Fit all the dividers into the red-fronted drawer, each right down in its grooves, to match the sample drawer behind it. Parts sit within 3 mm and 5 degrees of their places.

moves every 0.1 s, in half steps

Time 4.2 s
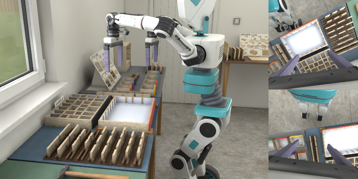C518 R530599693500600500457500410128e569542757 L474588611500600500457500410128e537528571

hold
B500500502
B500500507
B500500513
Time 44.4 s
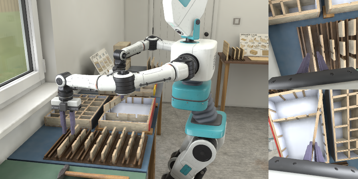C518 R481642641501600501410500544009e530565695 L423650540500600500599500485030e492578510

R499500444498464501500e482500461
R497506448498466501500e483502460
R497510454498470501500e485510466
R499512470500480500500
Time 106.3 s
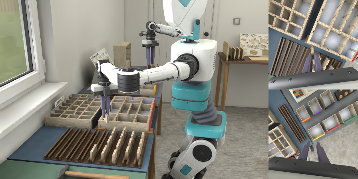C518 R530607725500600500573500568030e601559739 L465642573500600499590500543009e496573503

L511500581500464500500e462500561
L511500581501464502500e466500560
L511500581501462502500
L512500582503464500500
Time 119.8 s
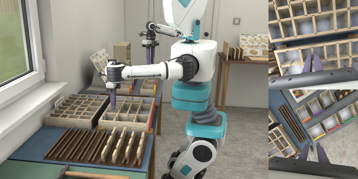C518 R530608725500600500573500568030e601560739 L470654622500600499516501599009e481578548

L498542501
L500526500
L500508500501500502500
hold
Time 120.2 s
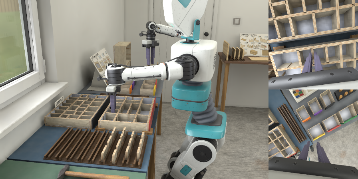C518 R530608725500600500573500568030e601560739 L470658622500600500516500599009e481580549

L500502500
L500502500500500500521
hold
hold
hold
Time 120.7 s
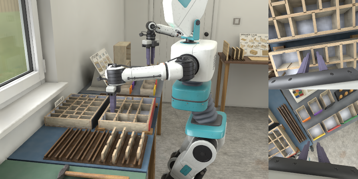C518 R530608725500600500573500568030e601560739 L470658622500600500516500599028e481580549

hold
hold
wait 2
L500478500
L500458497
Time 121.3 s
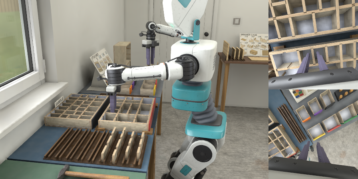C518 R530608725500600500573500568030e601560739 L470656622500600500516500599030e481580548

L500450487500508500500
L501456476499518498500
L504474461499528498500
L505492448500534500500
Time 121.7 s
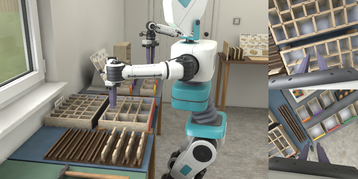C518 R530608725500600500573500568030e601560739 L470648618500600500525500597030e481575543

L504500443500538500500
L504500443499538498500
L504500443499538498500
L504500443500538500500
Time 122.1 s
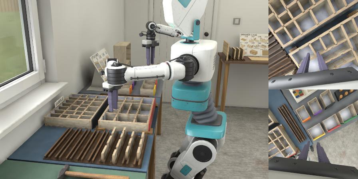C518 R530608725500600500573500568030e601560739 L472647604500600500555500584030e483575530

L505500442500538500500
L505500442499538498500
L504502443499538498500
L504502443499538498500
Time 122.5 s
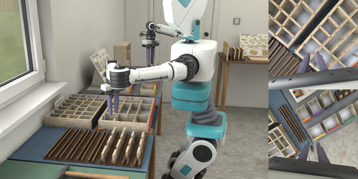C518 R530608725500600500573500568030e601560739 L473647591500600500577500564030e488575518

L504500443499538498500
L504500443500538500500e525490454
L505500442500538500500
L505500442500538500500
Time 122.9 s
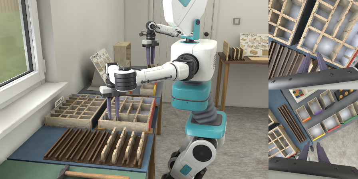C518 R530607725500600500573500568030e601559739 L474647580500600500591500542030e494573506

L504500443499538498500
L505500445497538500500
L505500445498538501500
L504502443500538500500
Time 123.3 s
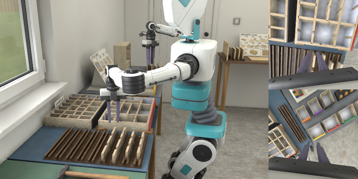C518 R530608725500600500573500568030e601559739 L475647566499600500600501510030e502573496

L503506446499536498500
L504510453499532498500
L504512469500522500500
L500512484500510500500
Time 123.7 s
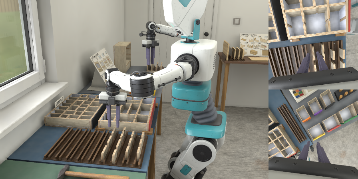C518 R530608725500600500573500568030e601559739 L476649556500600500599500486030e510574489

L499508496
hold
hold
hold
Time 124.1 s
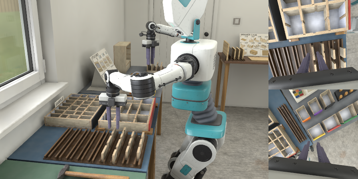C518 R530608725500600500573500568030e601559739 L476650556500600500599500485030e510574489

L500508500
L500516500
L502528499
L500534500
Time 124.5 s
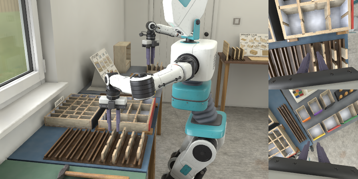C518 R530608725500600500573500568030e601559739 L476655555500600500599500485030e510575489

L500528500
L499518498
L499510498
L500504500
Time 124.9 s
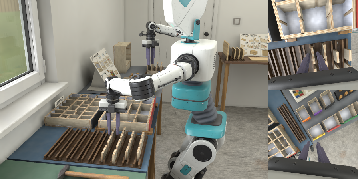C518 R530608725500600500573500568030e601559739 L476659555500600500599500485030e509576490

hold
L501500502500500500470
hold
L500500500
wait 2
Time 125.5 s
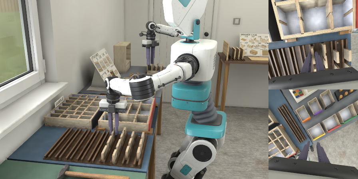C518 R530608725500600500573500568030e601559739 L476659556500600500599500485009e509576490

hold
hold
hold
L500476500
L500452500
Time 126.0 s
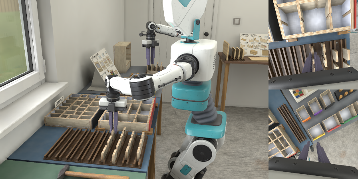C518 R530608725500600500573500568030e601559739 L476655556500600500599500485009e509576489

L500432503500498500500
L499424506500492500500
Re500498500 L497446515499482498500e487482510
L494476525499472498500
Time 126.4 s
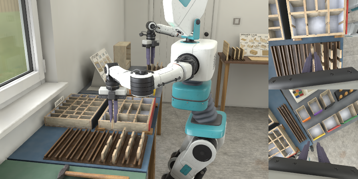C518 R530607725500600500573500568030e601559739 L476643557500600500600500492009e509572490

L491494530500466500500
L492498532500464500500
L492500532500464500500
L492500532501464502500
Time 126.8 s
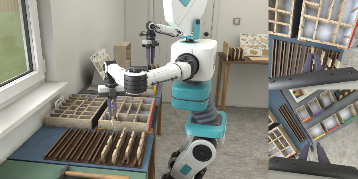C518 R530608725500600500573500568030e601559739 L474642565500600500597500523009e503572495

L492500532501464502500
L492500532500464500500
L492500532500464500500
L492500532501464502500
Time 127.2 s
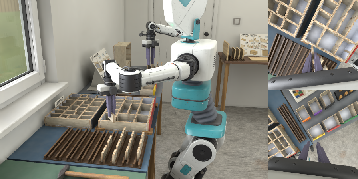C518 R530608725500600500573500568030e601559739 L472642571500600500589500546009e498572501

L492500532501464502500e480494526
L492500532500464500500e478494527
L492500532500464500500e482498529
L494500531500464500500e484502528
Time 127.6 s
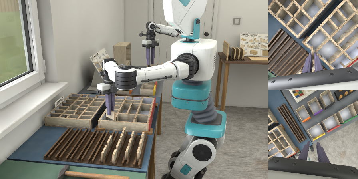C518 R530608725500600500573500568030e601559739 L470642579500600500570500572009e494572507

L494500531500464500500e484498528
L494500531500464500500
L492498532501464502500
L492500532501464502500
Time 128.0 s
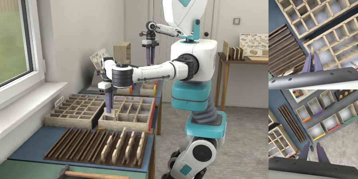C518 R530608725500600500573500568030e601559739 L468642586500600500547500588009e490571513

L492500532500464500500
L492500532500464500500
L492506529500466500500
L494512525501470502500
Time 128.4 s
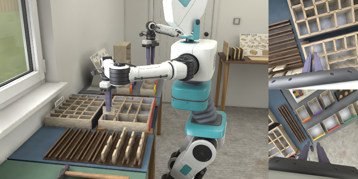C518 R530608725500600500573500568030e601559739 L467642592500600500524500597009e487572520

L495512517501480502500
L498510507
L500506503500498500500
hold
